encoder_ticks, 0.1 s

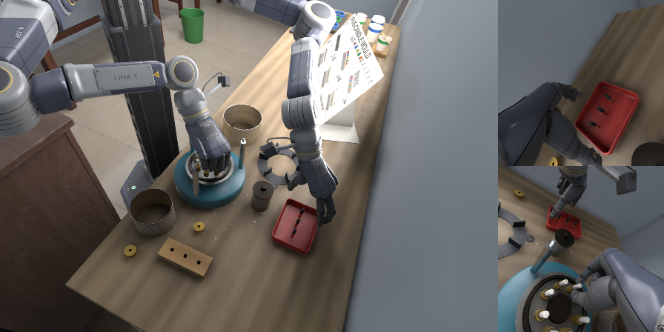R joints 21 78 -101 105 38 -77 85, 464 -4 107, 0 0 -100, 99 13 0, 3, tips 15 34 125, 16 60 126, 7 43 71, -10 41 62, -22 40 56. L joints 28 77 -98 66 50 -53 57, 658 146 72, 0 0 -100, -100 -4 0, 96, tips 15 12 123, 24 -106 124, 6 -106 126, -9 -40 66, -21 -39 60. Torso joints 587. Base. Camera 847 -221 649, -48 41 -77, 55 83 10
2285,2934,900,3238,2483,1170,3014,3,15,34,125,16,60,126,7,43,71,-10,41,62,-22,40,56,2362,2927,928,2803,2621,1449,2695,96,15,12,123,24,-106,124,6,-106,126,-9,-40,66,-21,-39,60,587,0,0,2048

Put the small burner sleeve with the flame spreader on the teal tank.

2285,2945,918,3246,2500,1156,3006,8,15,30,125,15,64,126,7,43,73,-10,41,64,-22,39,58,2362,2927,928,2803,2621,1449,2695,96,15,12,123,24,-106,124,7,-106,126,-9,-40,65,-21,-39,60,587,0,0,2048
